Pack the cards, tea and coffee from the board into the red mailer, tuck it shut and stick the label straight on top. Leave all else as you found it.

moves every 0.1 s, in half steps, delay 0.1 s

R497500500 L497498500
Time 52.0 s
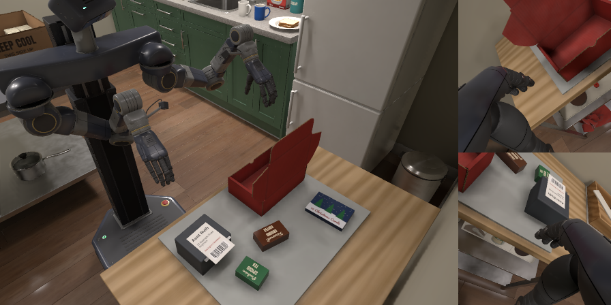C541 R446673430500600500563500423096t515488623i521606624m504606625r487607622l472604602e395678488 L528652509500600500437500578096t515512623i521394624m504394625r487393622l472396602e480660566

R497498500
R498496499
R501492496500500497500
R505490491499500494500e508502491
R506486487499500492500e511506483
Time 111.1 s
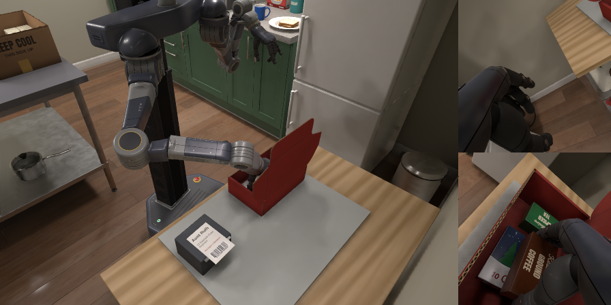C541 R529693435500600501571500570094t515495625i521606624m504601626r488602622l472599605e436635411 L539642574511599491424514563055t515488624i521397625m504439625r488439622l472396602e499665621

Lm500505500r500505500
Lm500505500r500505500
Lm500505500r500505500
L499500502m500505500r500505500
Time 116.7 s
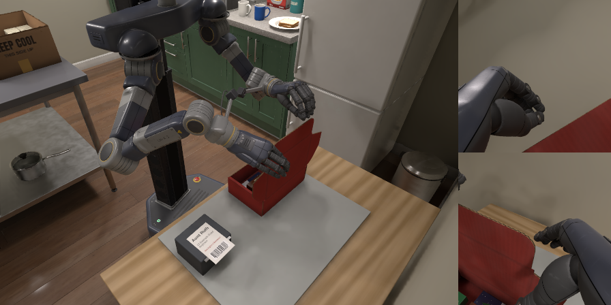C541 R526645406542583538578489439096t515488623i521601626m504606626r487606622l472602604e419648419 L554623430548549427474587541000t515456624i521446625m504449625r488449622l473447609e532661546

R448516440532518498500 L500502477
R465510461520514498500
R481506482510508500500
hold
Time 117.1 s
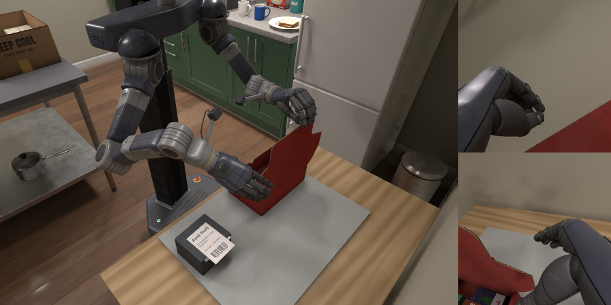C541 R518648396547574548571500430096t515488623i521601626m504606626r487606622l472602604e416651422 L554623426548547426474588540000t515456624i521446625m504449625r488449622l473447609e531661544

R499498502 L500500503
R500498503500500500500
hold
R500498503
L499498504
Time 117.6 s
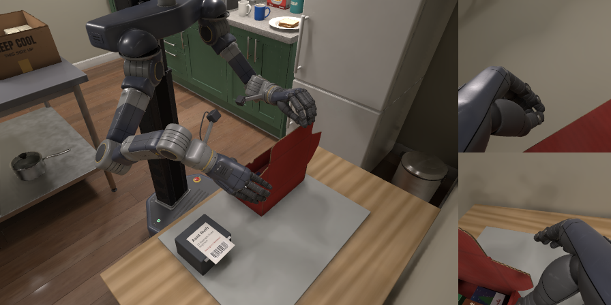C541 R518648396547574548571500430096t515488623i521601626m504606626r487606622l472602604e416651422 L554624426548547426474588539000t515456624i521446625m504449625r488449622l473447609e531661543

L501496506
hold
L501498506
hold
hold
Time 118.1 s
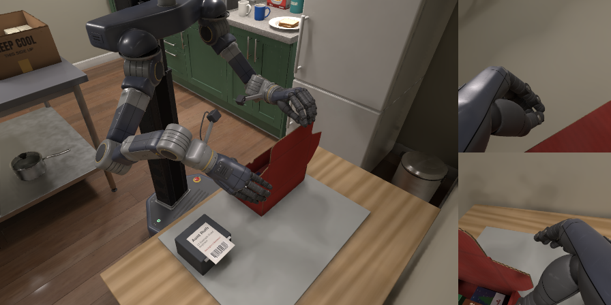C541 R518648396547574548571500430096t515488623i521601626m504606626r487606622l472602604e416651422 L555623427548547426474588539000t515456624i521446625m504449625r488449622l473447609e531661544

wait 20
Rt500507502i500499500m500497500r500497500l500496502 L499504502
Rt500516502i500491500m500489500r500489500l500489505 L497510503
Rt500515501r500489500l500489505 L498516506
Rt500510500i500494499m500489500r500489500l500488502 L495518509
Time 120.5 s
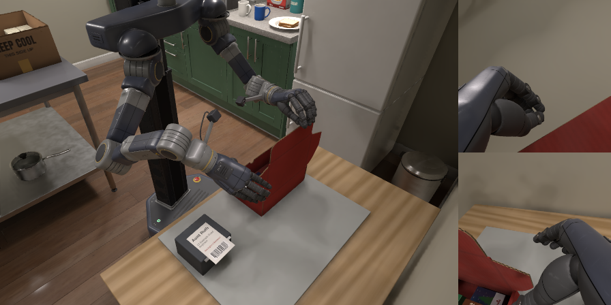C541 R518648396547574548571500430082t515499625i521594627m504599626r488599622l473593608e416651422 L555625427548547426474588540000t515456624i521446625m504449625r488449622l473447609e530663545

Rt500507499i500493499m500489500r500489500l500488501 L491516514
Rt500510500i500490500m500489500r500489500l500489500 L484512520
Rt500511500i500490500m500488500r500489500l500489500 L476514527
Rt500510500i500489500m500488500r500489500l500490500 L472518529t501493497i500505498m500503499
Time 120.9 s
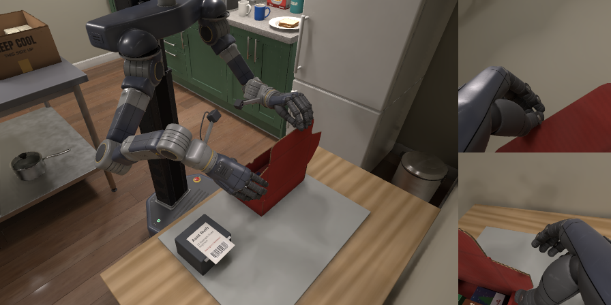C541 R518648396547574548571500430059t515511625i521584626m504585626r488585622l473578610e416651422 L552629430548547426475588539000t515455624i521445626m504449625r488449622l473447609e526667548

Rt500509500i500489500m500487500r500488500l500497500 L470526530t502484494i499511496m501506498
Rt500509500i500488500m500487500r500488500l500496500 L473536527t503477488i498517493m501509496
Rt500509500i500494500m500494500r500494500 L477546522i498517493
Rt500504500i500494500m500495500r500495500 L483556517t503484490i499518493e470526530
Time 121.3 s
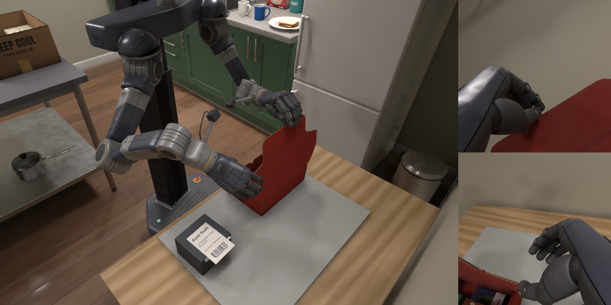C541 R517647396547574548571500430033t515522625i521571626m504569626r488571622l473571610e416651422 L545632436549546426475589538000t514445620i521441627m503448626r488449622l473447609e520672553

Rt500500499i500498499m500498499 L492568509t503488492i500519493
Rt501505499i500495499m500497499 L502578501t503493494
Rt500502500i501499500m500499500 L508576493t502500499i498515494r500504500l500502500
L507556495t502497498i497512495l500504500
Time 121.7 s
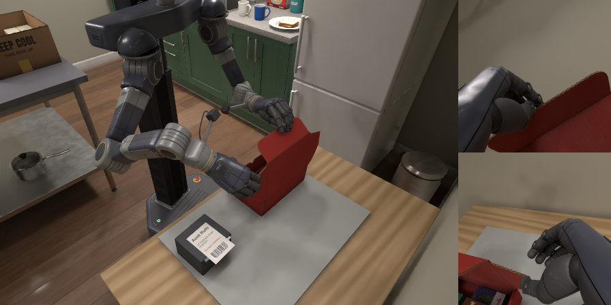C541 R518648396547574548571500430024t515527624i521566625m504566625r488567622l473569610e416651422 L543643439549546426475589539000t515437615i524447625m503451624r488449622l473447609e514677559

L499522504
L496488515t501500501i496507497m501505498
L499462530t501504504i497504499m501503499
L503452544t501509505i498502499m500501499
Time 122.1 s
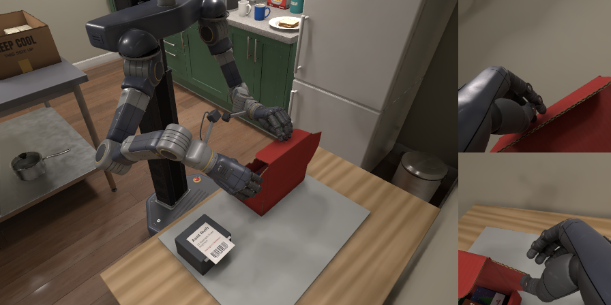C541 R518647396547574548571500430024t515527625i521566626m504566626r488567622l473569610e416651422 L543645440548547426475588539000t514438616i523448624m504452624r488453622l473451609e513678560

L505452551t501510505i498502499m500501499
L508458550t502508505i498504498
L506470541t501514506i499500500m500498500r500496500l500496500e512498520
L504482527t501514505i500500501
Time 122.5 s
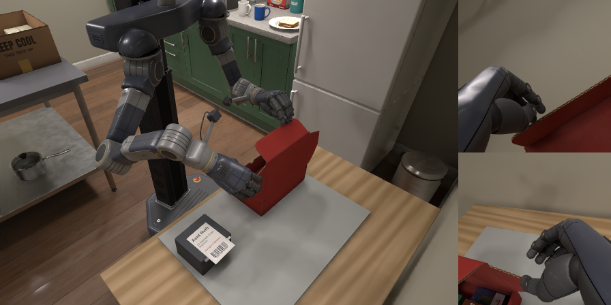C541 R518647396547574548571500430024t515527625i521566626m504566626r488567622l473569610e416651422 L544636450549547426474588539000t514439617i522447625m503452624r488453622l473451609e514678565

L503492513t500515504
Li500501502
Li500500501
Lt499513505i501499501m500497501
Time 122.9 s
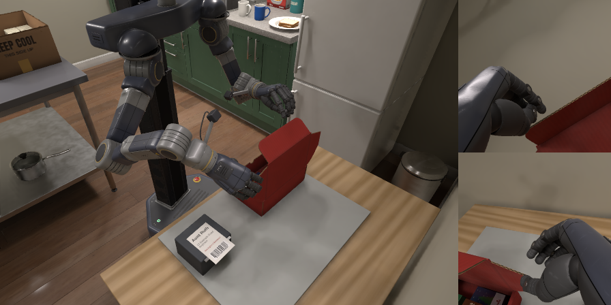C541 R518648396547574548571500430024t515527625i521566626m504566626r488567622l473569610e416651422 L545634452548547426474588540000t514442616i523448626m504453623r488449622l473447609e515678566

L499498504
Lt498512505i500499500
Li500499500
R499498504 Lm499496502
Lt497512504i501498500
Li501497501
Lt497512504
Li501496501
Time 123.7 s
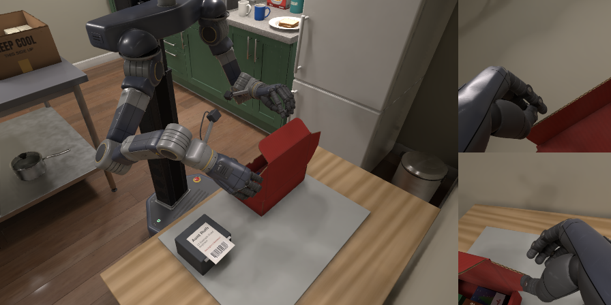C541 R518647396547574548571500430024t515527625i521566626m504566626r488567622l473569610e416651422 L545634452548547426474588540000t514444615i524448626m503454623r488449622l473447609e515678566

R500498503 L505498504502502504500t496513504i501494501m499494502r500498500l500499500
L512498507505502509500t496520505i502490502m499489503r499493500l500494500
L526498516512502517500t496528505i502486503m499484502r500486500l499487500
L542500521520506529500t496526504i501487503m499486501r500490500l500487500
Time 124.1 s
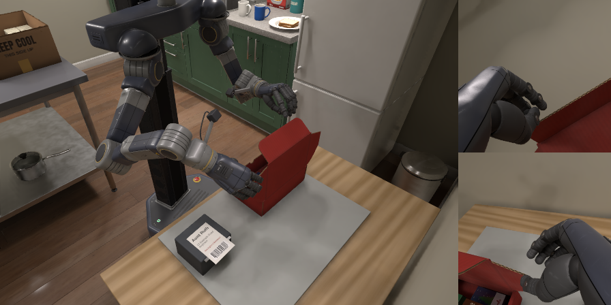C541 R518647396547574548571500430024t515527625i521566626m504566626r488567622l473569610e416651422 L548635454544554428468584544005t512461619i526438628m503444625r487442622l472441609e520675566

L555502524524508540500t499514502i499492501m501489500r500491500l500491500
L562506522523508547500t501505501i499495500l500495500
L569514517522510552500t502501501i498498499r500497500
L576522511517512555500t502499502i498499499
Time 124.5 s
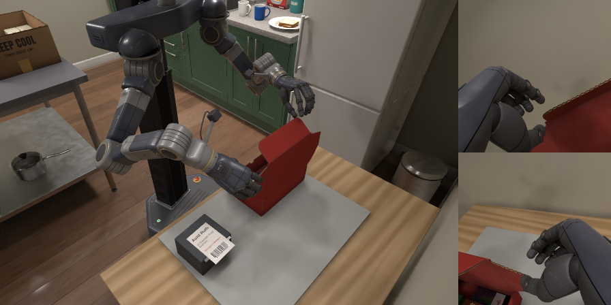C541 R518647396547574548571500430024t515527625i521566626m504566626r488567622l473569610e416651422 L561638458516577438447560560028t511475621i525430629m503433625r487434622l472431610e537663568

L577524506513512557500t502499502i497502498
L572526504512510558500i498503498
L556530504510508557500
L542532503510504554500t501499501m500501500e523466485
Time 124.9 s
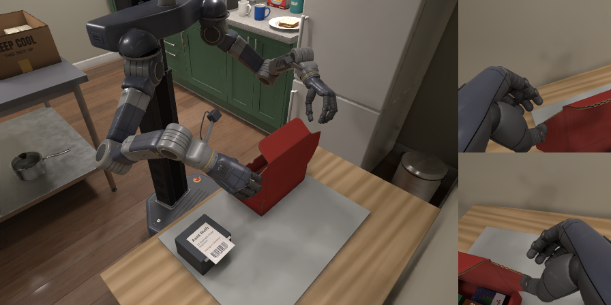C541 R518647396547574548571500430024t515527625i521566626m504566626r488567622l473569610e416651422 L575644459476581446432526569026t513474623i522433626m503433625r487433622l472431610e546653567

R502506510497500497500 L524532499507502545500
R508520522494500495500 L506534492506500531500i499501500
R516530528495500493500 L493536487505500517500t501499501i499501499
R520534526e503524518 L484536482501500506500
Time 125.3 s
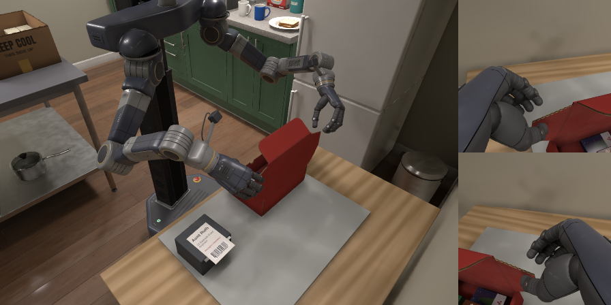C541 R520652399549574546571496430024t515527625i521566626m504566626r488567622l473569610e416656425 L577652457456575450429505571024t514473624i521434626m504434625r487433622l472431610e547650563

R518530522498500499500 L481530482
R513520516 L486520489t501500500
R508510512 L491510495
hold
